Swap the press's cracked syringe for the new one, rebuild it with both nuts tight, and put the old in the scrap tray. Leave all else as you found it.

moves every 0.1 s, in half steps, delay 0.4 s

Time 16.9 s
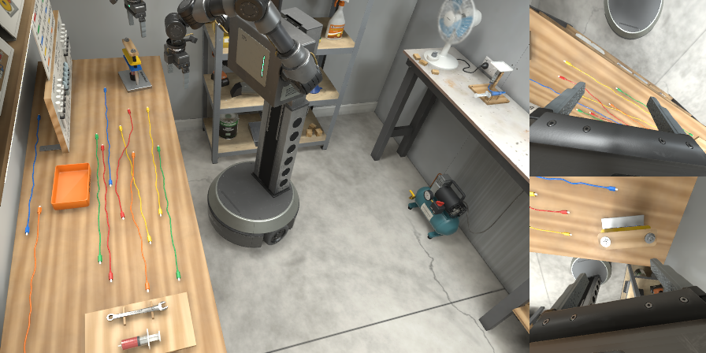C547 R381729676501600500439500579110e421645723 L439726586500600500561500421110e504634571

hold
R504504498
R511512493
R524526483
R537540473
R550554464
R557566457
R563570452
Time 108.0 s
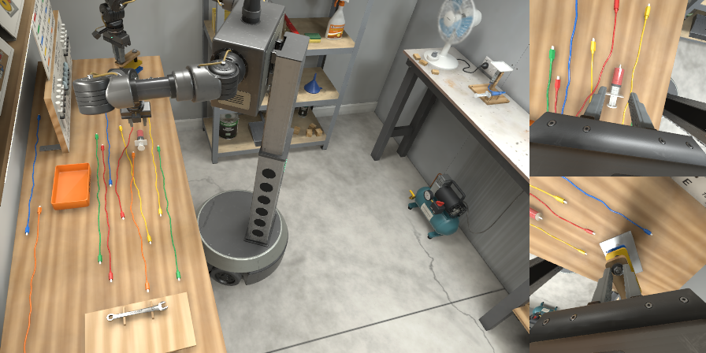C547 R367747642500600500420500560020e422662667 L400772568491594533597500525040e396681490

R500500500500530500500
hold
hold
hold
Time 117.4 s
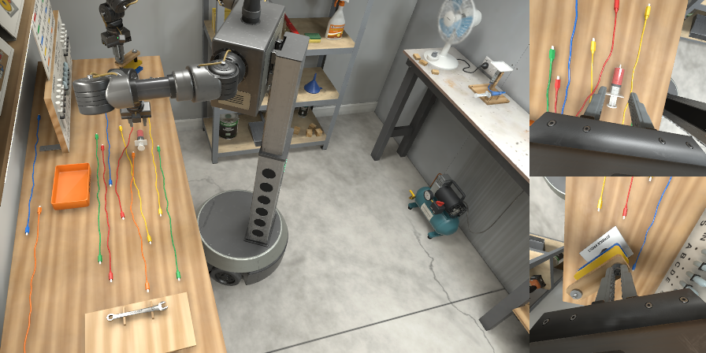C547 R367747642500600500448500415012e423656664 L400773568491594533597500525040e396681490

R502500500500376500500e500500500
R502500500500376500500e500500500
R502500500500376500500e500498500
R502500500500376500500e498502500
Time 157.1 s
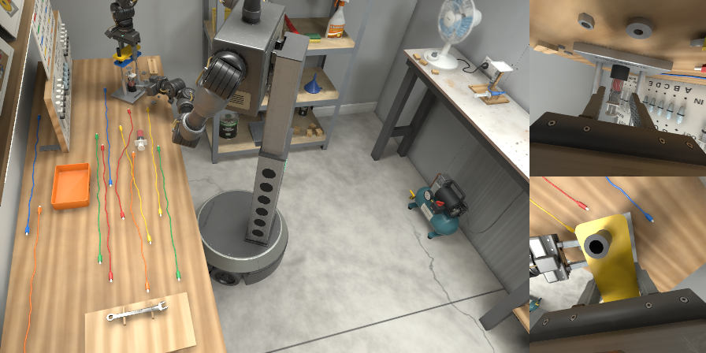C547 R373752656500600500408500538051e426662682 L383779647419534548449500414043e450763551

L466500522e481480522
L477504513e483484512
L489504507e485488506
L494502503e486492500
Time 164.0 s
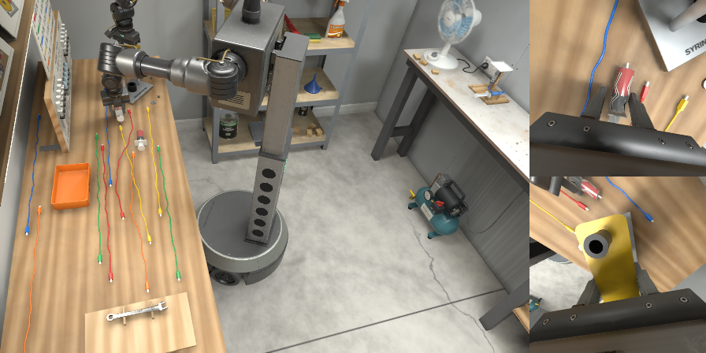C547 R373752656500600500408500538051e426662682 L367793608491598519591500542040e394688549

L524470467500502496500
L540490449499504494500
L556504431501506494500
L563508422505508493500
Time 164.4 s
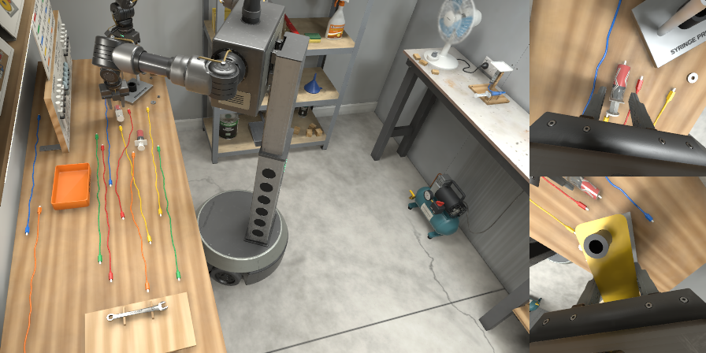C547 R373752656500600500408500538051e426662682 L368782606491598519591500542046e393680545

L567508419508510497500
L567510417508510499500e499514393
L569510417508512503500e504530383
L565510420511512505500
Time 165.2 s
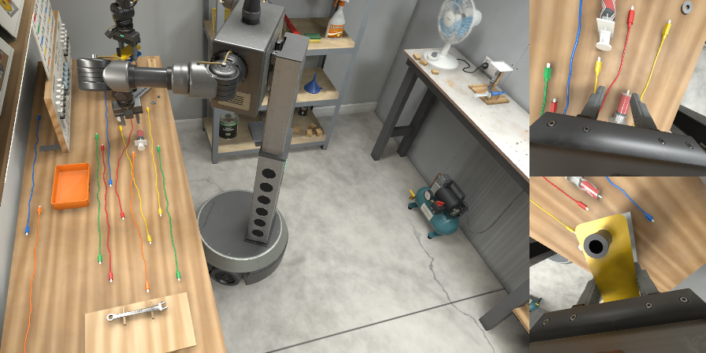C547 R373752656500600500408500539051e426662682 L392782577495596528595496530046e392680506

L511502489502502502500
hold
hold
hold
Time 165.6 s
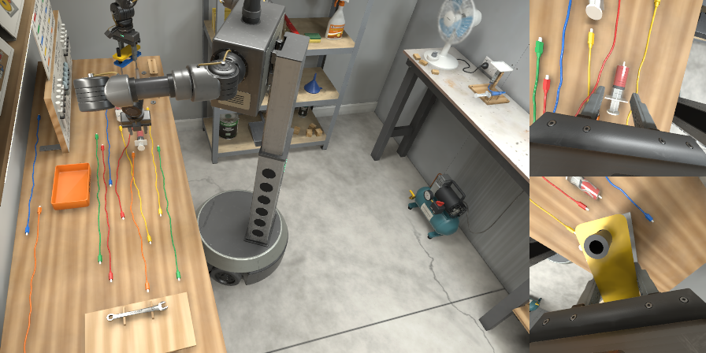C547 R373752656500600500408500538051e426662682 L400783567492594533597500526046e395683493

L500508502
L501520506
L499530510
L495536513
L495538513
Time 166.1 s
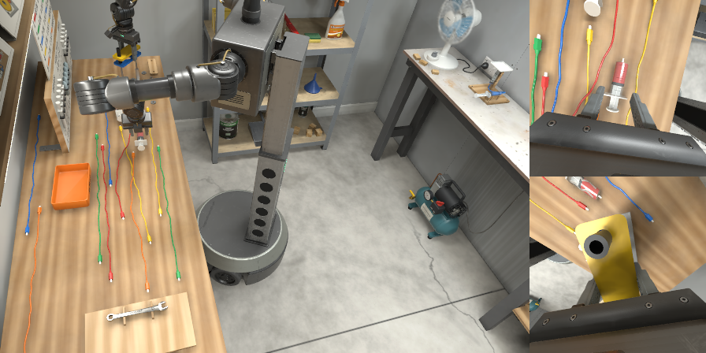C547 R373752656500600500408500538051e426662682 L400784566491594533597500526046e396684492

L497536512
L499528512
L499522508
L498512504
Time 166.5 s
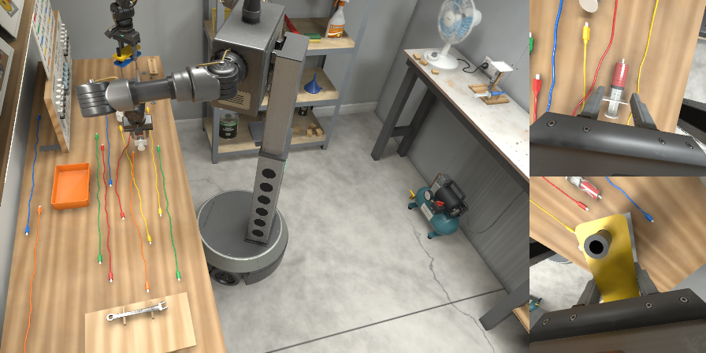C547 R373752656500600500408500538051e426662682 L400790568492594533597500526046e395690495

L500506502
hold
hold
L502500500500498500474
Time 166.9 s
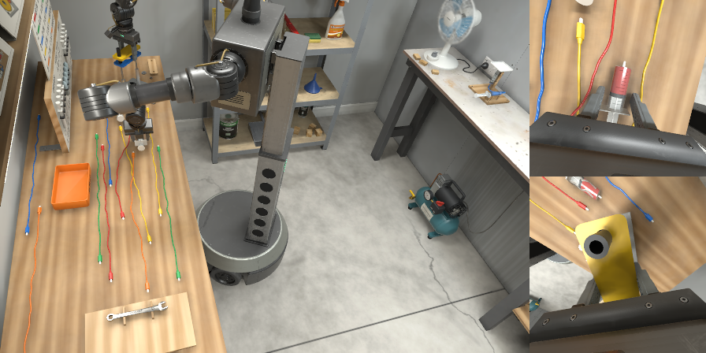C547 R373752656500600500408500538051e426662682 L399796570491594533597500526046e395694497

hold
hold
hold
hold
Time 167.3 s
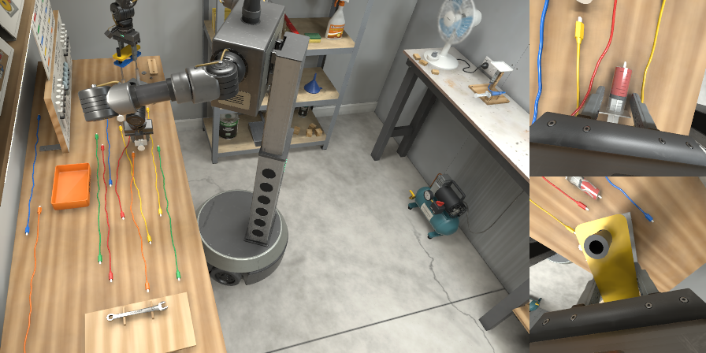C547 R373752656500600500408500538051e426662682 L399796570491594533597500526046e395694497

hold
hold
hold
hold
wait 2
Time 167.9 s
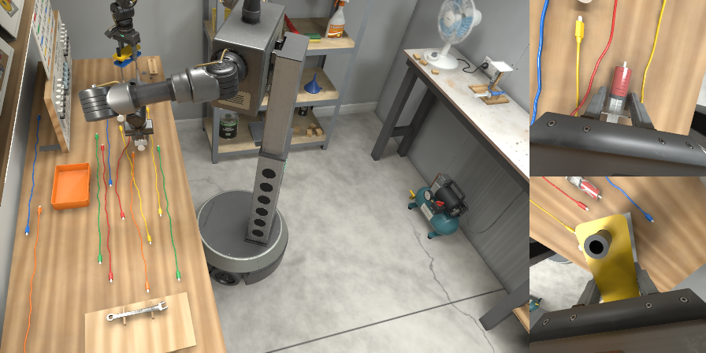C547 R373752656500600500408500538051e426662682 L400797570491594533596500526028e395694497

L500500500500500500490
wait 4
L500486500
L500472502
L499454508504496500500e497468492
L500444518512488497500e500468484
L499452542531468490500e512502466
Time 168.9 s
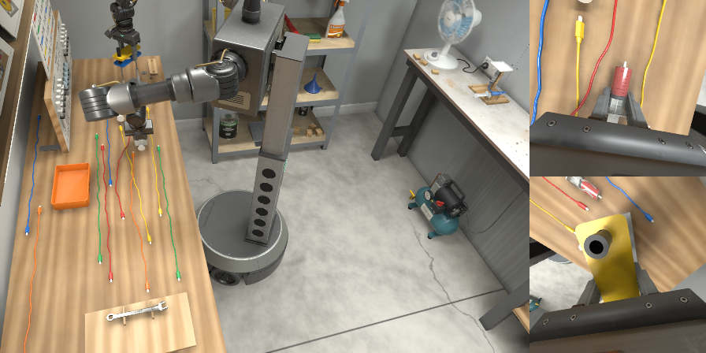C547 R373752656500600500408500538051e426662682 L400796570491594533596500526027e395694497

L496468567548448484500e521540455
L494476581559434475500e531576454
L490476588565428468500e535592459
L490478586566428462500e539600471
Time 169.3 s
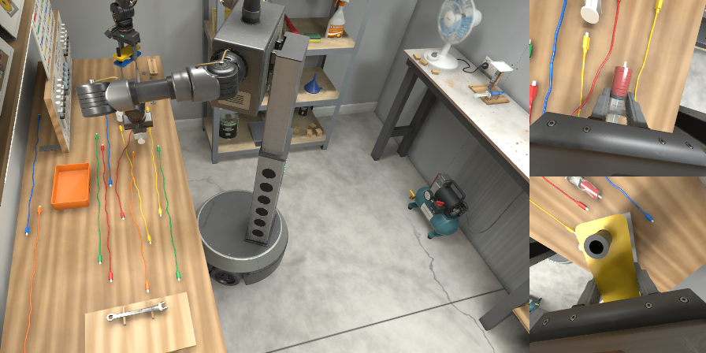C547 R373752656500600500408500538051e426662682 L399786575490590541593494536027e395689494

L490476582565428458500
L489478578563430452500
L489478576562432448500
L489480574562434444500
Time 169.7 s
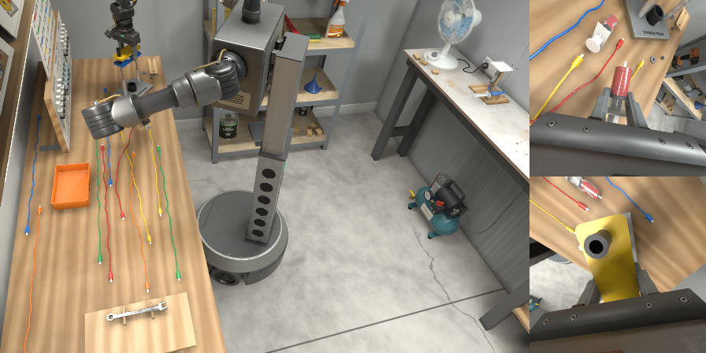C547 R373752656500600500408500538051e426662682 L397781592480570569562455564027e402706487

L490480570562434442500e546604547
L490482568561434440500e549600559
L492484563559436438500
L491486561559438437500
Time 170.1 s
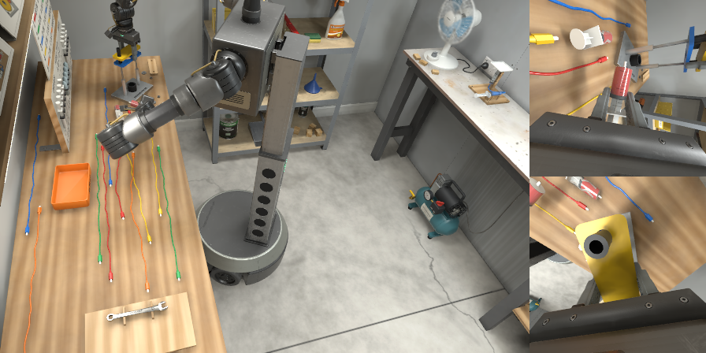C547 R373752656500600500408500538051e426662682 L395777608464546581508415552027e410726490

L491488561559438437500
L491488559557440437500
L493490559557440435500e572568612
L493492557557440435500e573554620
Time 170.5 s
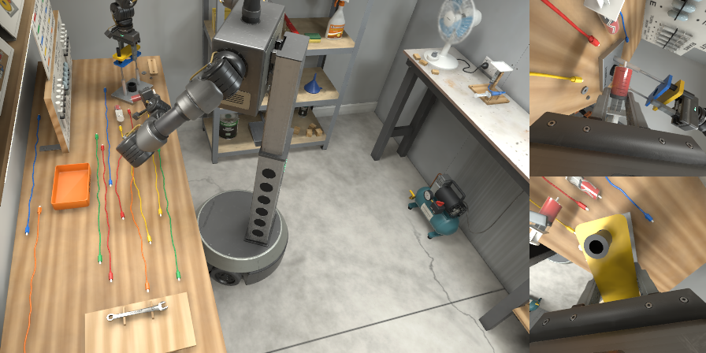C547 R373752656500600500408500538051e426662682 L392773621445532577455411505027e420745504

L495494555555438435500e578542630
L491494556553438435500
L487498556547444442500
L470502554533460456500
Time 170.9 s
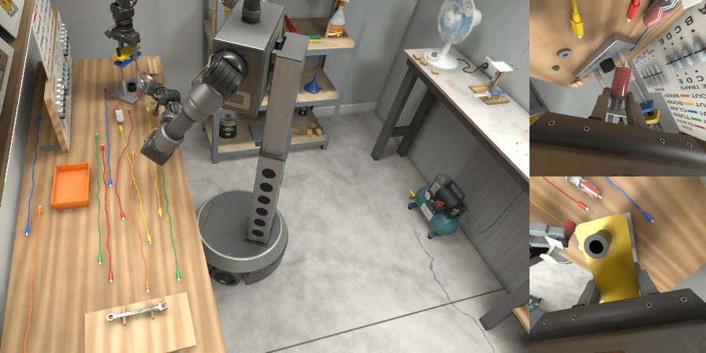C547 R373752656500600500408500538051e426662682 L390771632431531565432441456027e430757519

L453506548517478472500
L452506536505492487500
L468506522499498494500e480482519
L485502510e480488504
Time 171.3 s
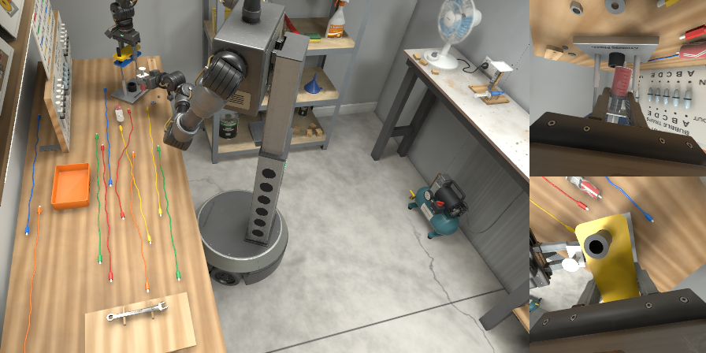C547 R373752656500600500408500538051e426662682 L386770644423543547446495416027e446762551

Le490494499
L502500500
hold
hold
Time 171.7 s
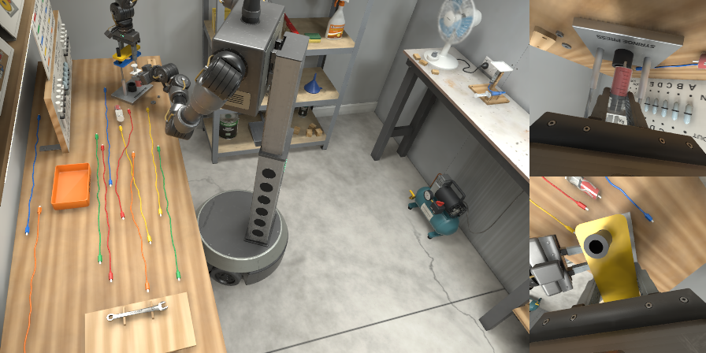C547 R373752656500600500408500538051e426662682 L379771650424547545449500414027e443758556

hold
L491500507
L480500515500500498500
L464500522e478480517
L459502527498500496500e468474518
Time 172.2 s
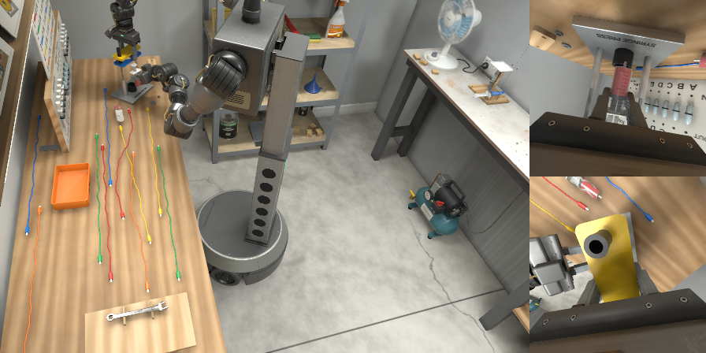C547 R373752656500600500408500538051e426662682 L379771650424547545449500414027e443758556

L466508520e478480515
L481514512
L492516503
L498512500
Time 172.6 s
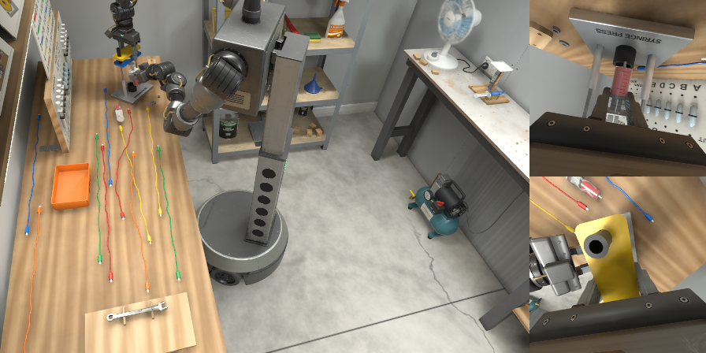C547 R373752656500600500408500539051e426662682 L373771653424548544449500414027e440754560

L498510500
L496506502e492496497
L498502502505500505500e487496490
L502502500507502509500e488500485
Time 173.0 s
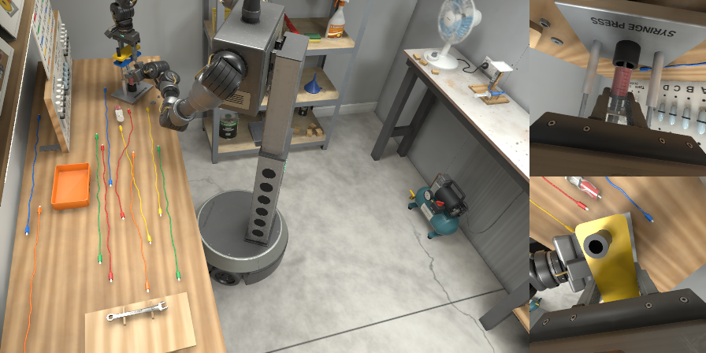C547 R373752656500600500408500538051e426662682 L369774655425549544449500414027e439753561

L505504495508502513500
L507504495510500515500
L508508497508500515500
L506510497505500511500
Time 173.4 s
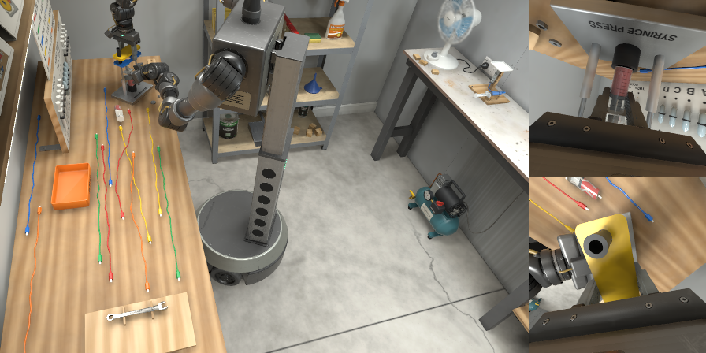C547 R373752656500600500408500538051e426662682 L369776656424547545449500414027e437753560

L504512498
L502514498
hold
L502502500
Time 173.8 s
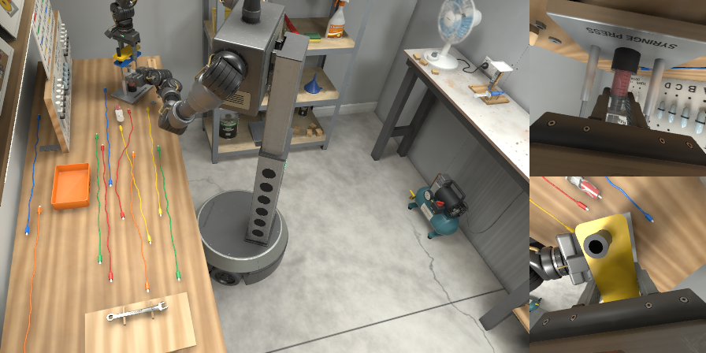C547 R373752656500600500408500538051e426662682 L370777655420537548449500414027e439755558

hold
hold
L502502500500500500516
hold
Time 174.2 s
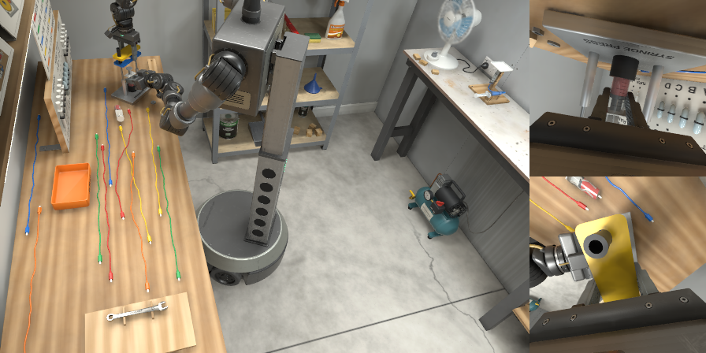C547 R373752656500600500408500538051e426662682 L370779655420535548449500414027e440755558

hold
hold
L505498495
L515498490
L530498480
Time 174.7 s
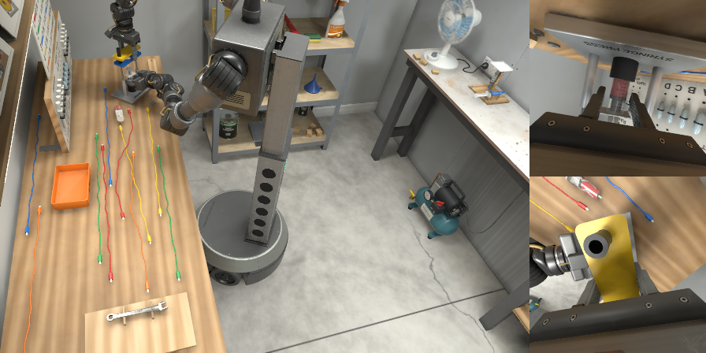C547 R373752656500600500408500538051e426662682 L371779655419535548449500414043e440755558

L541498473
R502504500 L556496465e512522464
R500518500 L571494457e515524460
R500534500 L567486452495508507500
R500548498 L545480454484522518500
